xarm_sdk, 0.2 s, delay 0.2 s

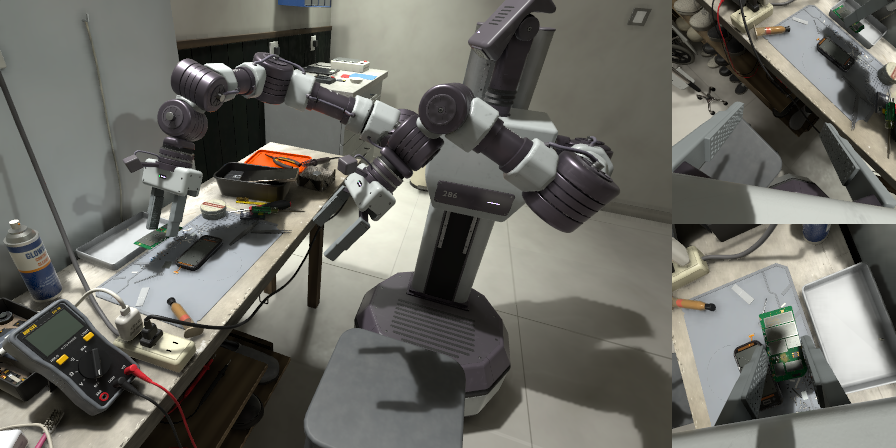R 533 -597 60, 45 -4 -89, -10 -100 -1, 43. L 472 -264 113, 34 -54 -77, -85 -53 0, 104. Camera 1000 -84 484, -81 -25 -53, -33 94 7
right.set_servo_cartesian([533.2, -596.6, 60.4, -179.4, -27.0, -6.0])
right.set_gripper_position(351)
left.set_servo_cartesian([471.9, -263.8, 112.6, -179.7, -39.9, -58.0])
left.set_gripper_position(850)

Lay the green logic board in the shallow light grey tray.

right.set_servo_cartesian([527.2, -654.9, 62.6, -180.1, -26.8, -10.6])
right.set_gripper_position(302)
left.set_servo_cartesian([472.0, -263.4, 112.5, -179.7, -39.9, -58.0])
